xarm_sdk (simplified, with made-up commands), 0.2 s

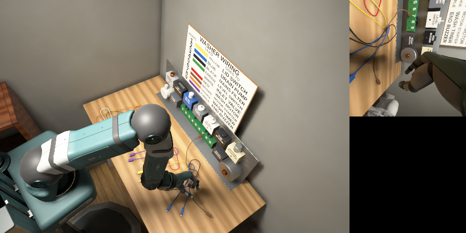R 449 -281 151, 15 -73 -67, 98 20 0, 15, tips 15 26 124, 15 68 125, 6 43 74. Base. Camera 110 -425 1134, 44 40 -80, 73 -68 7
arm.set_servo_cartesian([449.1, -280.6, 150.7, -180.0, 47.8, 101.4])
arm.set_gripper_position(131)
arm.move_thumb(15.0, 25.7, 124.2)
arm.move_index(15.3, 67.8, 125.2)
arm.move_middle(6.2, 43.2, 74.2)
base.move(0.0, 0.0, 0.0)

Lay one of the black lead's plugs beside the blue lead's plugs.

arm.set_servo_cartesian([434.7, -231.7, 167.6, -180.0, 47.8, 105.9])
arm.set_gripper_position(133)
arm.move_thumb(15.2, 26.1, 124.2)
arm.move_index(15.1, 68.0, 125.1)
arm.move_middle(6.1, 43.2, 74.0)
base.move(0.2, 0.0, 0.0)
